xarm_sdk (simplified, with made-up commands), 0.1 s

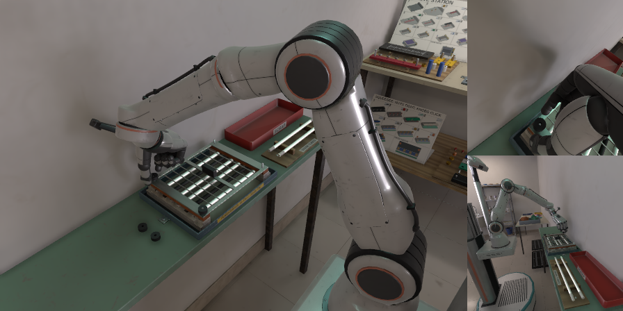R 693 7 943, 19 9 -98, 38 -93 -1, 23, tips 21 35 177, 22 98 178, 9 62 105, -14 58 93, -30 55 85. Base. Camera 2 470 1570, 53 -62 -58, -77 -64 -2
arm.set_servo_cartesian([692.7, 6.8, 942.6, -179.5, -11.9, 22.2])
arm.set_gripper_position(146)
arm.move_thumb(20.9, 35.0, 176.5)
arm.move_index(21.8, 97.9, 178.1)
arm.move_middle(9.0, 61.5, 105.1)
arm.move_ring(-13.9, 57.5, 93.2)
arm.move_little(-30.4, 55.2, 84.6)
base.move(0.0, 0.0, 0.0)

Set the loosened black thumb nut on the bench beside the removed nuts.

arm.set_servo_cartesian([693.2, 5.2, 947.6, -179.5, -11.8, 18.2])
arm.move_thumb(20.7, 35.4, 176.6)
arm.move_index(21.6, 98.1, 178.0)
arm.move_middle(8.9, 61.5, 105.2)
arm.move_ring(-13.9, 57.5, 92.7)
arm.move_little(-29.8, 55.3, 84.0)
base.move(-0.1, 0.0, 0.0)
